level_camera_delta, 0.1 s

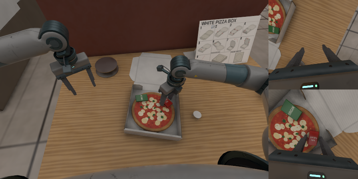R 179 601 350, 0 100 0, 80 0 60, 56. L -237 468 342, 0 100 -1, -85 0 -53, 83. Base. Head -6 54. Camera 629, 0 82 58, 100 0 0

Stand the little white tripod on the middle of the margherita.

R500494500 L500500500 B500500500
